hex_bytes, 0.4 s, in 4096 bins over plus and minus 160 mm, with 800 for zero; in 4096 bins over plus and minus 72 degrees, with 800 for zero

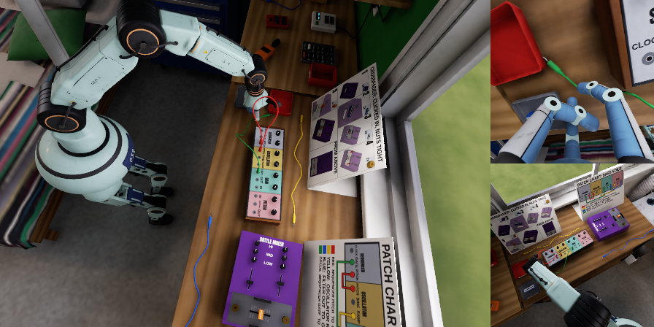R 101 835 625, 13 99 7, -84 15 -53, 26, tips 0 28 102, 15 9 146, -15 9 147. Base. Camera 1759, 6 90 42, 100 -6 0

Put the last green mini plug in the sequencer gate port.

7F67EE81D800800800D05800800800800800800800800800800800800
